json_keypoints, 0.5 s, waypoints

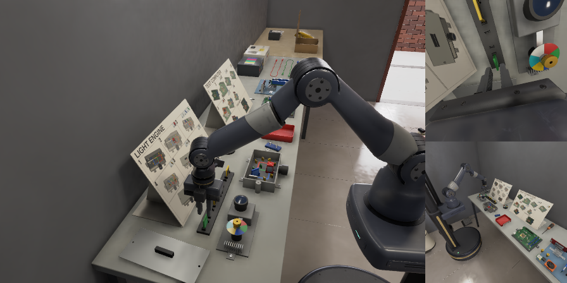R 625 36 80, 1 0 -100, -98 19 -1, 19. Base. Camera 508 721 771, 11 -84 -53, -99 -11 -2
{"arm": {"points": [624.8, 36.5, 199.7, 644.6, 32.4, 79.8, 606.3, 39.9, 79.6]}, "base": [0.0, 0.0, 0.000]}

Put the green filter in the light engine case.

{"arm": {"points": [625.6, 33.0, 164.3, 644.8, 29.8, 44.3, 606.4, 37.2, 44.3]}, "base": [0.0, -0.3, 0.000]}
